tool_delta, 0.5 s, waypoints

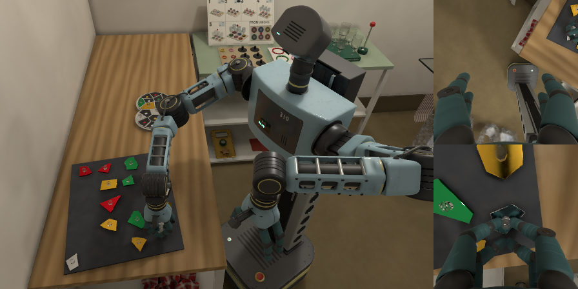R -151 968 579, 0 100 -7, 100 0 -5, 9, tips 19 -12 130, 19 13 130, -19 6 127, -19 -6 127. L 123 710 425, 0 100 0, -59 0 81, 112, tips 19 66 131, 19 -66 131, -19 -66 131, -19 66 131. Base. Camera 995, 3 70 72, 100 -4 0

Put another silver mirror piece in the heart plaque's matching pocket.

R523491455501500507491t500511496i500482492m500491495r500509496 L500500500500500500500 B500500500
